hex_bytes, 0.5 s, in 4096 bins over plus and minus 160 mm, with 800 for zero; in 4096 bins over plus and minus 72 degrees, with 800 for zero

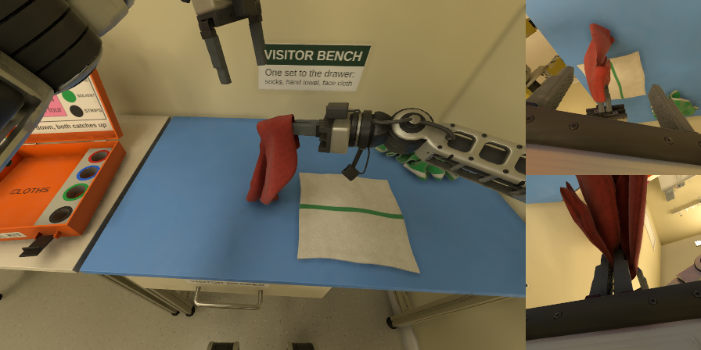R 49 250 359, -92 18 34, -37 -20 -91, 4. L -37 161 430, 21 97 -15, 59 0 80, 100. Base. Head 0 48. Camera 1293, 0 74 67, 100 0 0

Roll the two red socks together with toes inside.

7DE80A7FD73172BE99FFF800800800800800800179800800800800800
